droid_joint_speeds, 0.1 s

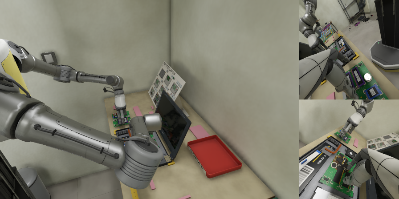R joints 49 44 -80 100 61 -33 -5, 574 -71 899, 1 2 -100, 29 96 2, 16, tips 15 29 136, 17 75 138, 7 47 88, -11 43 71. L joints 32 46 -46 97 86 -71 -67, 533 208 898, 1 3 -100, 27 96 3, 104, tips 9 10 133, 25 -110 136, 7 -112 136, -10 -43 71. Torso joints 908. Base. Camera 248 -741 1602, 40 76 -52, 86 -50 -6

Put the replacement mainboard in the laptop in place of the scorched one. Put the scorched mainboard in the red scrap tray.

[0.00, 0.00, 0.00, 0.00, 0.00, 0.00, 0.00, 0.18, -0.010, -0.094, -0.020, 0.039, 0.086, -0.019, 0.009, 0.245, 0.108, 0.000, 0.000, 0.000, 0.00, 0.00, 0.00, 0.00, 0.00, 0.00, 0.00, 0.00, 0.000, 0.000, 0.000, 0.000, 0.000, 0.000, 0.000, 0.000, 0.000, 0.000, 0.000, 0.000, 0.000, 0.000, 0.000, 0.00]
